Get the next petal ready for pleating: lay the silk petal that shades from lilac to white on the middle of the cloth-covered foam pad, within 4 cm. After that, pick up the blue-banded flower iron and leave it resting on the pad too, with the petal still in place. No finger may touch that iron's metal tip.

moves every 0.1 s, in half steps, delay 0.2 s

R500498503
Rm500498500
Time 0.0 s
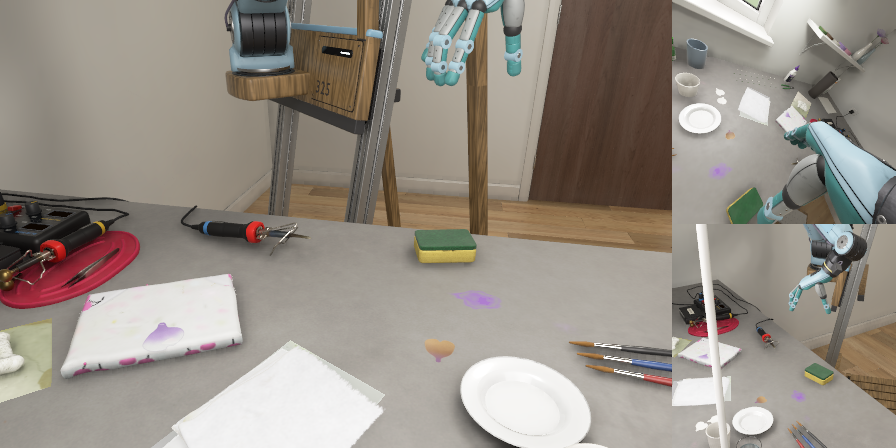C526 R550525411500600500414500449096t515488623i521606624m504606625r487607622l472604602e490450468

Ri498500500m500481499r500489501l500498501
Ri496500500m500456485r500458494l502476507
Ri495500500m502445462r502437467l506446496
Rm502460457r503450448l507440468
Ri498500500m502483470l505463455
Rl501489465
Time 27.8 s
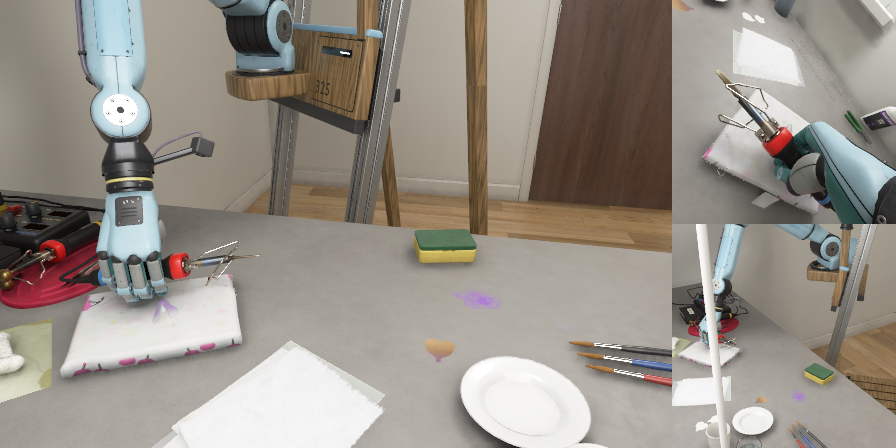C526 R438594393497599517521517404000t514541622i521552624m504550624r488560621l472556609e425458463

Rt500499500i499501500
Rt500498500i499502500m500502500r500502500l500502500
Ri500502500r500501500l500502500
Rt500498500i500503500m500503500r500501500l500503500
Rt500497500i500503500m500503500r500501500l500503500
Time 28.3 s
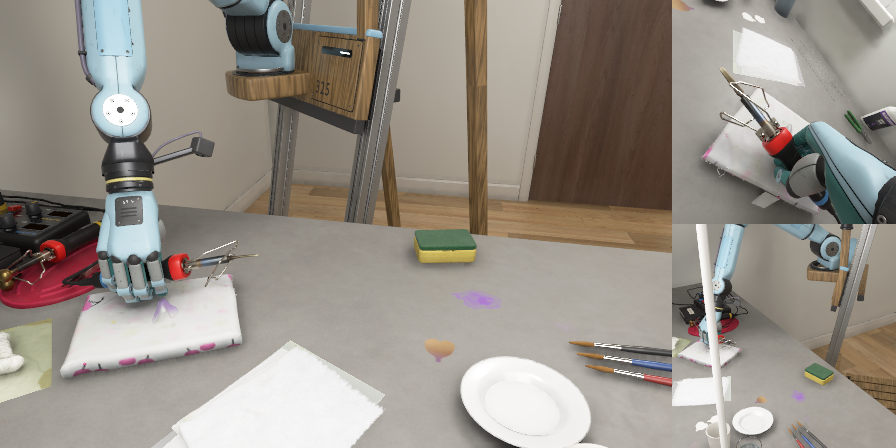C526 R438594393497599517521517404000t514538622i521554624m504553624r488562621l473559609e425458463

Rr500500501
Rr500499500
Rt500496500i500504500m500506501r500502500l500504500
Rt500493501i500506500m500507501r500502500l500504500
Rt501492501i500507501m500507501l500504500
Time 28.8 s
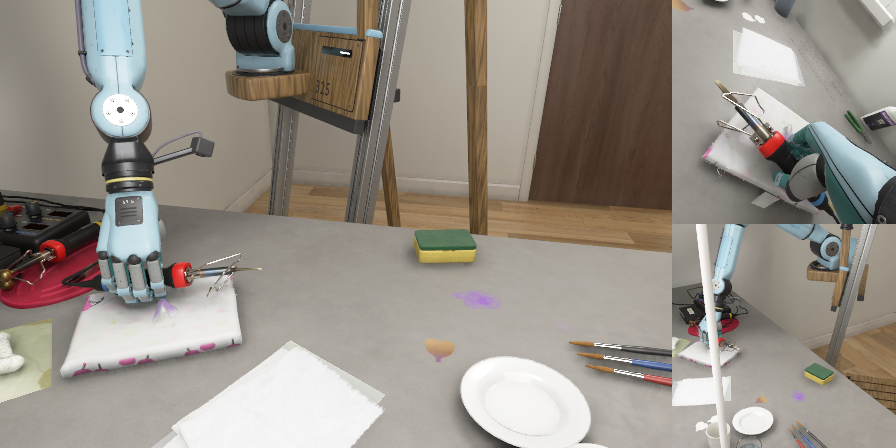C526 R438594393497599517521517404008t514534623i521559624m504556624r488562621l473562609e425458463

Ri500505501m500504501
Rm500504501r500503500l500503500
Rt500500501m500503500
Rt500499501i500505501m500504500r500504500l500504500
Rm500504500
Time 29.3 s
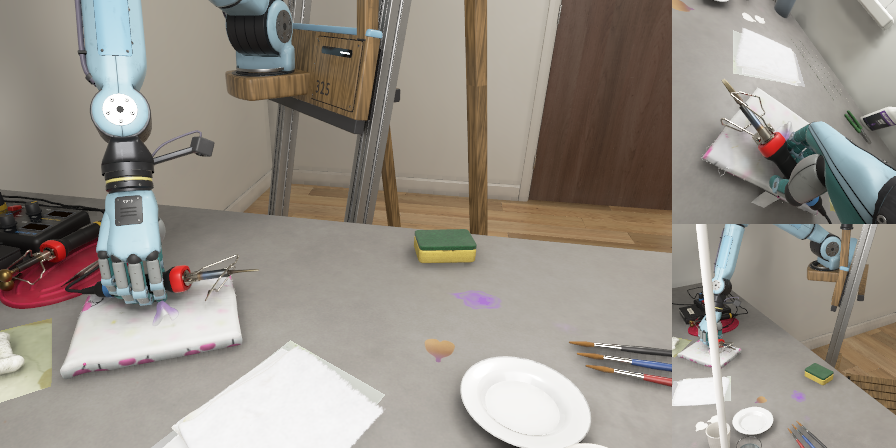C526 R437594393497599517521517404025t515526624i521566625m504565625r488566621l473568609e425458463

Rt500497500i500507500m500504500r500504500l500504500
Rt500496500i500509500m500505500r500505500l500505500
Ri500509500
Ri500508500m500502500r500502500
hold
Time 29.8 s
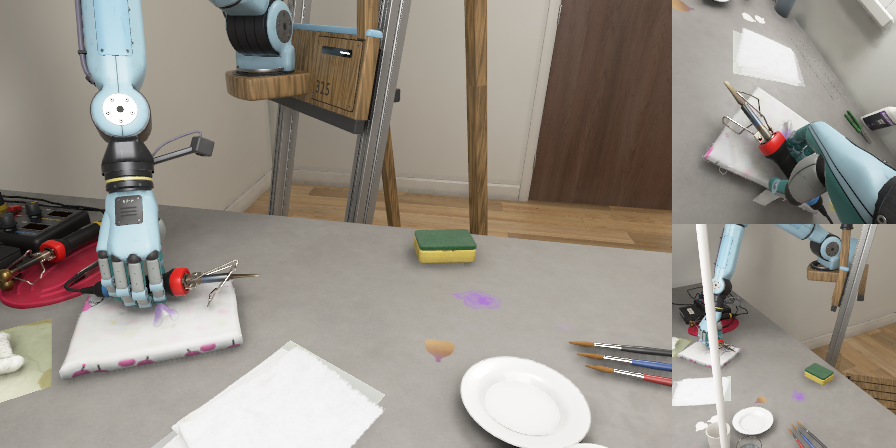C526 R437594393497599517521517404034t515523625i521572625m504571625r488572621l473574609e425458463

hold
R501490501i500503501
R501472501
R501446501i500501501
R501422504i500496500
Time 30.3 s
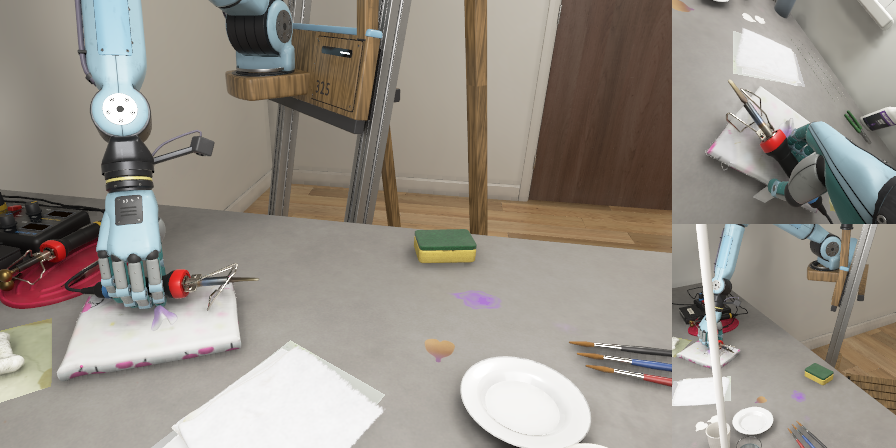C526 R437593393497599517521517404037t515521625i521576625m504572625r488573621l473575609e425458463

R503406511i500495500e573428534
R505402524
R506408531
R506424534
R505446527
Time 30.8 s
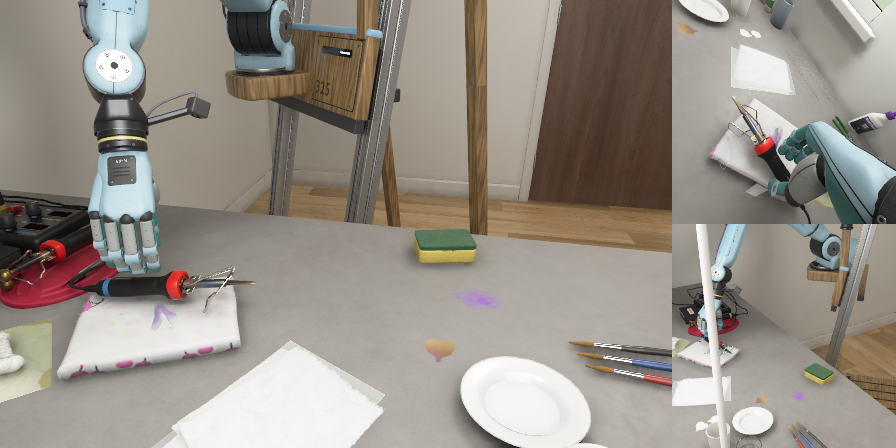C526 R438576396497599516521517404036t515521625i521573626m504573625r488573621l473575609e438443471

R503470517
hold
hold
hold
hold
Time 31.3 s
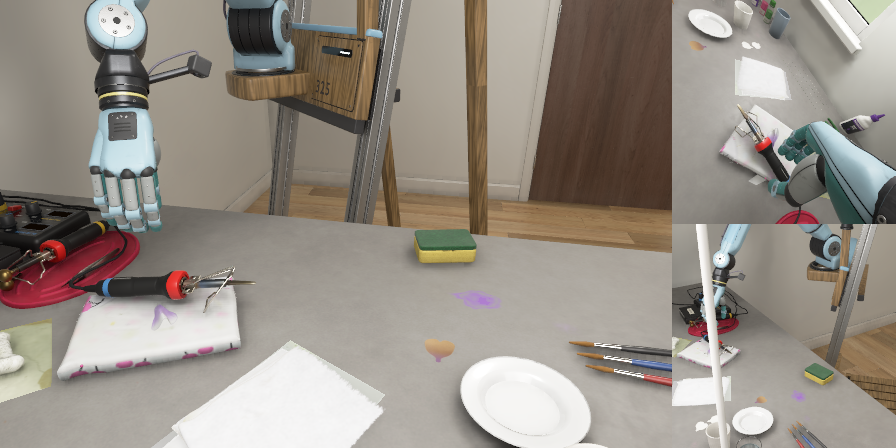C526 R438568400497599516520517404036t515521625i521573626m504573625r488573621l473575609e441438476

hold
hold
hold
hold
hold
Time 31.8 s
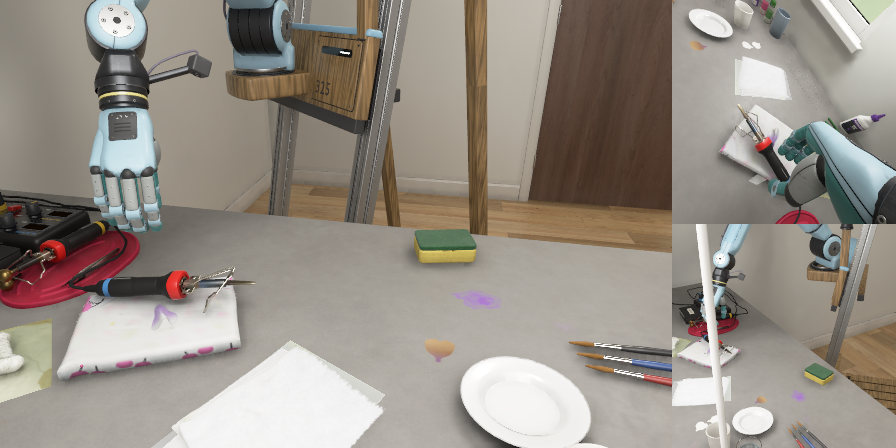C526 R438568400497599517521517404036t515521625i521573626m504573625r488573621l473575609e441438476

hold
hold
hold
hold
hold
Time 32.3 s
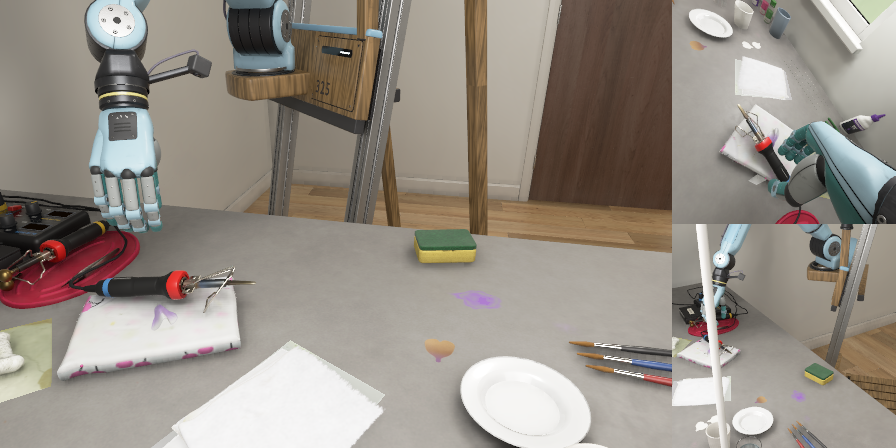C526 R438568400497599517521517404036t515521625i521573626m504573625r488573621l473575609e441438476

done
